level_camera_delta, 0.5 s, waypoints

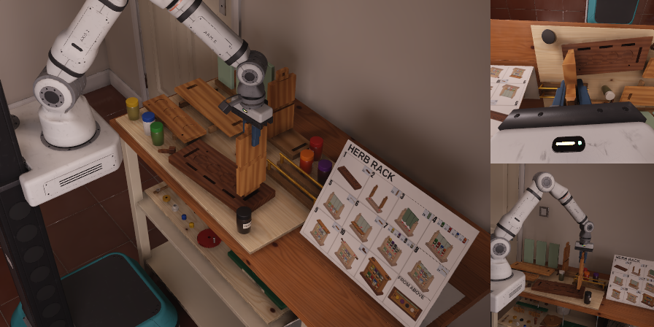R 18 1066 1363, 0 100 1, -69 -1 72, 18. Base. Camera 1310, 0 65 76, 100 0 0

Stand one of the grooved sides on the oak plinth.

R500507501500500500482 B500500500
